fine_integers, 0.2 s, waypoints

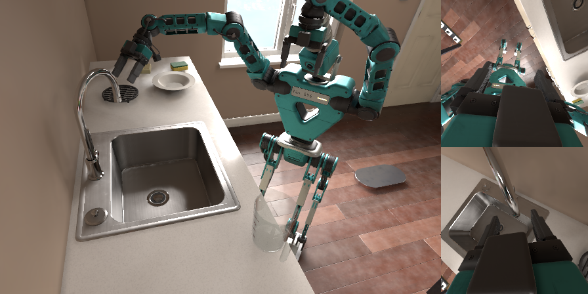R 533 -579 1199, 74 -6 -67, -9 -100 0, 68. L 346 -16 1308, 0 0 -100, 0 -100 0, 94. Camera 1231 166 1665, -70 -35 -62, -48 88 5
53337,-57860,119869,28363,-1211,12627,6757,34598,-1630,130780,31392,32,30,9400

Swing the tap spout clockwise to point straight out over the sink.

55490,-58253,117968,28362,-1213,12640,5500,34642,-1653,130764,31394,30,22,9400
